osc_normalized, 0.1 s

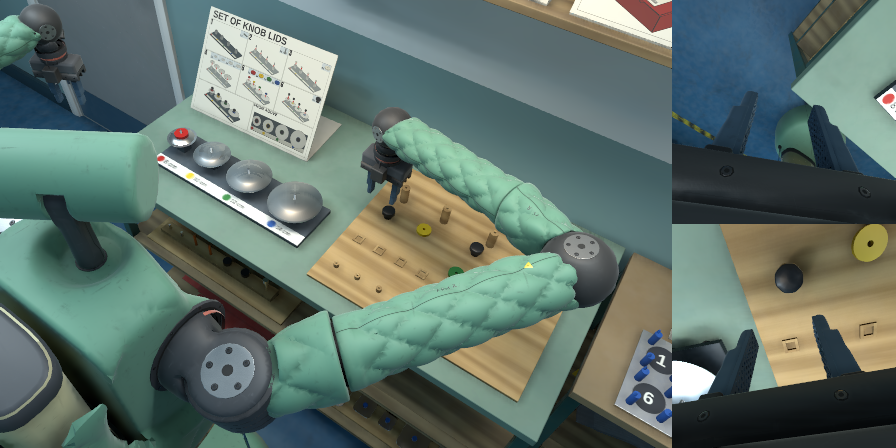R 702 -128 116, 0 1 -100, 0 -100 -1, 52. L 450 665 181, 0 0 -100, 48 -88 0, 48. Base. Camera -149 -531 1124, 54 34 -77, 57 -82 4

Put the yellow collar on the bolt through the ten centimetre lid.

[0.050, -0.139, -0.017, 0.000, 0.000, 0.000, 0.06, 0.000, 0.000, 0.000, 0.000, 0.000, 0.000, 0.12, 0.000, 0.000, 0.000]
